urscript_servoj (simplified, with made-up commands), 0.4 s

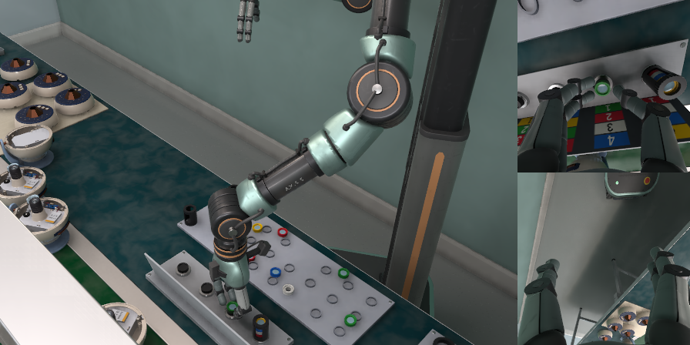R joints 6 0 109 0 -115 -90, 433 -237 266, 0 0 -100, 0 100 0, 126, tips 0 -75 146, 12 74 147, -12 74 147. L joints -12 39 59 49 -55 -70, 268 559 33, 0 0 -100, -69 73 0, 25, tips 0 22 145, 12 -20 147, -12 -20 147. Torso joints 931. Base. Camera 61 1229 893, 18 -77 -61, -97 -23 1
right: servoj([0.0994, -0.0007, 1.8992, -0.0023, -1.9991, -1.5720])
right: rq_move(0)
right: set_thumb([0.000, -0.075, 0.146])
right: set_index([0.012, 0.074, 0.147])
right: set_middle([-0.012, 0.074, 0.147])
left: servoj([-0.2129, 0.6853, 1.0371, 0.8500, -0.9675, -1.2138])
left: rq_move(204)
left: set_thumb([0.000, 0.022, 0.145])
left: set_index([0.012, -0.020, 0.147])
left: set_middle([-0.012, -0.020, 0.147])
set_torso([0.931])
set_base([0.000, 0.000, 0.0000])

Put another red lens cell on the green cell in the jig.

right: servoj([0.0993, 0.0010, 1.8995, 0.0000, -1.9992, -1.5713])
left: servoj([-0.3604, 0.7032, 1.3569, 0.7685, -1.0545, -0.7265])
left: rq_move(181)
left: set_thumb([0.000, 0.027, 0.145])
left: set_index([0.012, -0.026, 0.147])
left: set_middle([-0.012, -0.027, 0.147])
set_base([0.000, 0.000, 0.0001])
